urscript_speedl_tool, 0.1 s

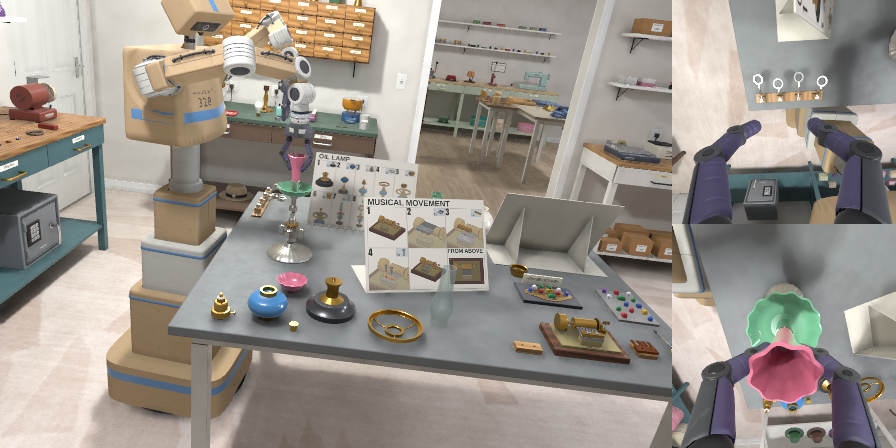R -83 451 1638, 0 100 0, 98 0 -20, 22, tips 0 -19 145, 0 19 146. L -167 374 2117, 0 100 1, -8 1 -100, 52, tips 0 35 145, 0 -34 146. Base. Camera 766, 4 36 93, 99 -10 0

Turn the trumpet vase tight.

speedl(in_tool([0.000, 0.000, 0.008, 0.01, 0.00, 0.03]), a=5) # right
rq_move(240) # right
set_thumb([0.000, -0.128, 0.071]) # right
set_index([0.000, 0.166, 0.112]) # right
speedl(in_tool([0.000, 0.000, 0.000, 0.00, 0.00, 0.00]), a=5) # left
rq_move(151) # left
set_thumb([0.000, 0.000, 0.000]) # left
set_index([0.000, 0.000, 0.000]) # left
set_base([0.000, 0.000, 0.00])
